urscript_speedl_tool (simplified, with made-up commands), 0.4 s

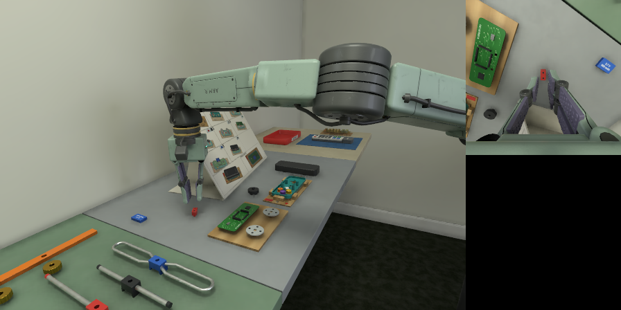R -113 282 628, 0 100 0, -100 0 5, 17. Base. Camera 342, -1 28 96, 100 4 0

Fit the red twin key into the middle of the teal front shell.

speedl(in_tool([0.002, 0.000, 0.048, 0.00, 0.00, 0.00]), a=5)
rq_move(203)
set_base([0.000, 0.000, 0.000])
